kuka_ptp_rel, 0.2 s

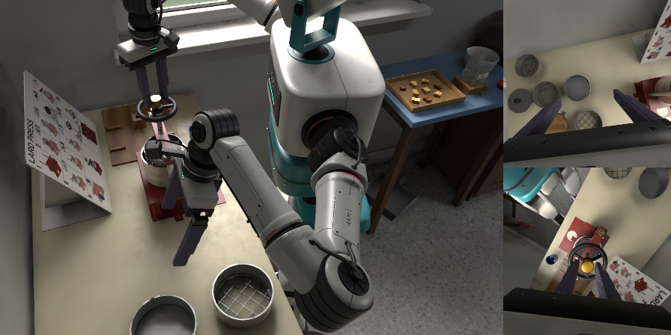R joints 116 25 -93 94 -66 96 -59, 429 -80 340, 0 0 -100, 78 63 0, 39. L joints 117 76 -89 136 -85 98 71, 369 308 312, 34 7 -94, 21 -98 0, 128. Torso joints 375. Base. Camera 284 798 997, -8 -69 -72, -100 8 4

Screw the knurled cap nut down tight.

R: PTP_REL {A1 -1.63, A2 0.30, A3 2.30, A4 0.13, A5 -1.26, A6 1.36, A7 -22.01}
L: PTP_REL {A1 0.12, A2 -0.10, A3 0.09, A4 -0.08, A5 0.17, A6 0.14, A7 0.03}
SET_torso({t1 -1.0})
